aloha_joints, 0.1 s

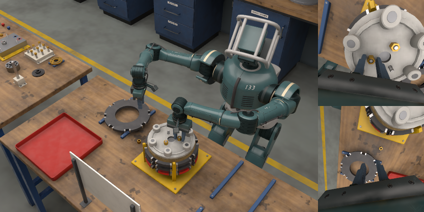R joints 102 71 -85 102 -82 105 93, 420 -379 232, 0 0 -100, 87 49 0, 29. L joints 103 -6 -96 71 -77 88 -88, 440 -110 182, 1 1 -100, 27 -96 -1, 29. Torso joints 357. Base. Camera 1380 627 1490, -54 -50 -68, -65 76 -3
[1.792, -0.111, -1.668, 1.239, -1.336, 1.537, -1.536, 0.27, 1.787, 1.244, -1.487, 1.788, -1.439, 1.839, 1.619, 0.27, 0.357, 0.000, 0.000, 0.000]

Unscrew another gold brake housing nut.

[1.768, -0.110, -1.637, 1.238, -1.370, 1.563, -2.045, 0.27, 1.787, 1.244, -1.487, 1.788, -1.439, 1.839, 1.619, 0.27, 0.357, 0.000, 0.000, 0.000]
